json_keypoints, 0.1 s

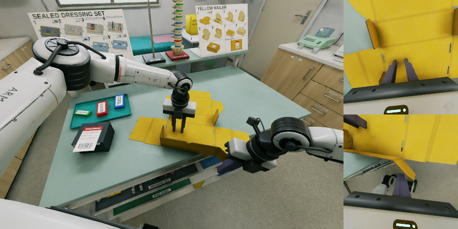R 363 -124 24, 0 30 -95, 1 -95 -30, 0. L 521 66 15, 0 0 -100, 1 -100 0, 28. Base. Camera 146 17 501, 68 15 -71, 21 -98 0
{"right": {"points": [362.9, -160.5, 138.4, 362.6, -114.4, 27.2, 362.7, -133.5, 21.1]}, "left": {"points": [520.6, 66.1, 134.8, 521.1, 42.4, 14.7, 520.7, 90.4, 14.8]}, "base": [0.0, 0.0, 0.000]}

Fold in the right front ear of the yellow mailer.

{"right": {"points": [365.3, -160.2, 137.9, 364.8, -114.2, 26.6, 364.9, -133.4, 20.5]}, "left": {"points": [520.7, 67.0, 117.8, 521.0, 43.2, -2.2, 520.6, 91.2, -2.1]}, "base": [0.1, -0.1, 0.000]}
